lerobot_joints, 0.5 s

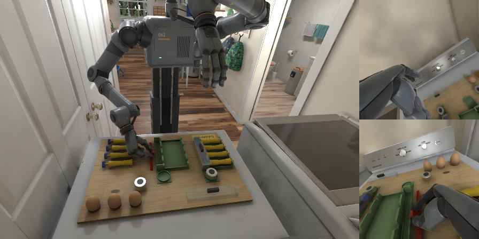R joints -13 43 -26 113 30 -33 76, 483 -196 954, 13 74 -66, 89 -38 -25, 4, tips 15 30 124, 24 57 126, 6 45 63, -14 43 56. L joints 102 42 -71 79 -106 82 -120, 605 -37 1359, 0 0 -100, -100 0 0, 96, tips 17 13 122, 29 -106 123, 6 -107 125, -18 -107 121. Torso joints 852. Base. Camera 1093 -257 1546, -80 25 -55, 27 96 5
{"right_j1.pos": -13.0, "right_j2.pos": 43.4, "right_j3.pos": -25.5, "right_j4.pos": 113.2, "right_j5.pos": 30.1, "right_j6.pos": -32.7, "right_j7.pos": 76.4, "right_grip.pos": 5, "right_thumb_x.pos": 14.8, "right_thumb_y.pos": 30.0, "right_thumb_z.pos": 124.1, "right_index_x.pos": 24.4, "right_index_y.pos": 57.2, "right_index_z.pos": 125.7, "right_middle_x.pos": 5.6, "right_middle_y.pos": 44.7, "right_middle_z.pos": 63.3, "right_ring_x.pos": -13.5, "right_ring_y.pos": 42.6, "right_ring_z.pos": 55.9, "left_j1.pos": 102.1, "left_j2.pos": 42.1, "left_j3.pos": -70.5, "left_j4.pos": 79.2, "left_j5.pos": -105.8, "left_j6.pos": 82.3, "left_j7.pos": -120.1, "left_grip.pos": 100, "left_thumb_x.pos": 16.8, "left_thumb_y.pos": 12.6, "left_thumb_z.pos": 122.0, "left_index_x.pos": 29.1, "left_index_y.pos": -106.0, "left_index_z.pos": 123.5, "left_middle_x.pos": 5.6, "left_middle_y.pos": -106.9, "left_middle_z.pos": 124.6, "left_ring_x.pos": -18.0, "left_ring_y.pos": -107.0, "left_ring_z.pos": 121.0, "t1.pos": 852.1, "forward.pos": 0.0, "left.pos": 0.0, "turn_left.pos": 0.0}

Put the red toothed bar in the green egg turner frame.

{"right_j1.pos": -13.0, "right_j2.pos": 43.3, "right_j3.pos": -25.5, "right_j4.pos": 113.2, "right_j5.pos": 30.1, "right_j6.pos": -32.7, "right_j7.pos": 76.4, "right_grip.pos": 15, "right_thumb_x.pos": 16.7, "right_thumb_y.pos": 24.7, "right_thumb_z.pos": 123.7, "right_index_x.pos": 25.5, "right_index_y.pos": 68.0, "right_index_z.pos": 124.7, "right_middle_x.pos": 5.6, "right_middle_y.pos": 43.0, "right_middle_z.pos": 71.6, "right_ring_x.pos": -13.5, "right_ring_y.pos": 40.0, "right_ring_z.pos": 64.0, "left_j1.pos": 102.1, "left_j2.pos": 42.0, "left_j3.pos": -70.5, "left_j4.pos": 79.2, "left_j5.pos": -105.8, "left_j6.pos": 82.3, "left_j7.pos": -120.1, "left_grip.pos": 100, "left_thumb_x.pos": 16.8, "left_thumb_y.pos": 12.6, "left_thumb_z.pos": 122.0, "left_index_x.pos": 29.1, "left_index_y.pos": -106.0, "left_index_z.pos": 123.5, "left_middle_x.pos": 5.6, "left_middle_y.pos": -106.9, "left_middle_z.pos": 124.6, "left_ring_x.pos": -18.0, "left_ring_y.pos": -107.0, "left_ring_z.pos": 121.0, "t1.pos": 852.1, "forward.pos": 0.0, "left.pos": 0.0, "turn_left.pos": 0.0}
